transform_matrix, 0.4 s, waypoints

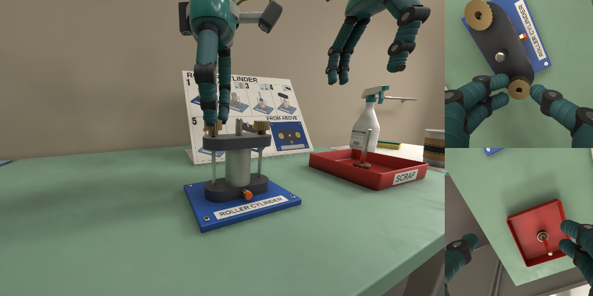R 495 -228 210, 1 1 -100, 100 7 1, 90, tips 0 -54 145, 12 53 147, -12 53 146. L 425 20 138, 0 1 -100, -100 9 0, 22, tips 0 21 145, 12 -19 146, -12 -18 146. Base. Head 1 13. Camera 193 2 141, 97 2 -22, 2 -100 0
right matrix: -0.068 0.998 0.010 0.495 0.998 0.068 0.006 -0.228 0.006 0.010 -1.000 0.210; gripper: 0.090; thumb: 0.000 -0.054 0.145; index: 0.012 0.053 0.147; middle: -0.012 0.053 0.146
left matrix: -0.088 -0.996 -0.002 0.425 -0.996 0.088 0.008 0.020 -0.008 0.002 -1.000 0.138; gripper: 0.022; thumb: 0.000 0.021 0.145; index: 0.012 -0.019 0.146; middle: -0.012 -0.018 0.146
base: 0.000 0.000 0.000
head: 0.024 0.223

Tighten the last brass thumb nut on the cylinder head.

right matrix: -0.067 0.998 0.010 0.495 0.998 0.067 0.007 -0.228 0.006 0.010 -1.000 0.210; thumb: 0.000 -0.055 0.145; index: 0.012 0.052 0.146; middle: -0.012 0.052 0.146
left matrix: 0.758 -0.652 -0.001 0.426 -0.652 -0.758 0.006 0.021 -0.005 -0.004 -1.000 0.139; gripper: 0.024; thumb: 0.000 0.022 0.145; middle: -0.012 -0.020 0.146
